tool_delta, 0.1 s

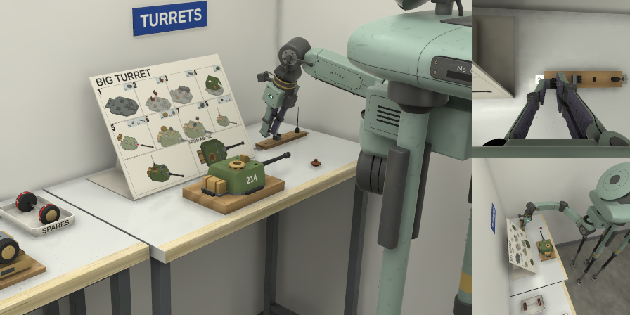R 100 549 1747, -24 92 30, 69 -6 72, 18. Base. Camera 612, 1 34 94, 100 -2 0

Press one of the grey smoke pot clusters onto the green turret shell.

R486466469492507498482 B500500500
